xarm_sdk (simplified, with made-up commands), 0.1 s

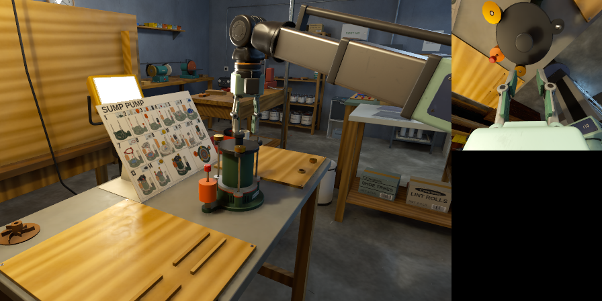R 704 -164 222, 0 0 -100, -73 -68 0, 36. Base. Camera 372 487 406, 49 -81 -32, -86 -52 2
arm.set_servo_cartesian([704.0, -163.8, 221.6, 180.0, -0.2, -46.8])
arm.set_gripper_position(322)
base.move(0.0, 0.0, 0.0)

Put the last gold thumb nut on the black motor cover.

arm.set_servo_cartesian([692.9, -225.5, 223.5, 180.0, -0.2, -38.0])
arm.set_gripper_position(393)
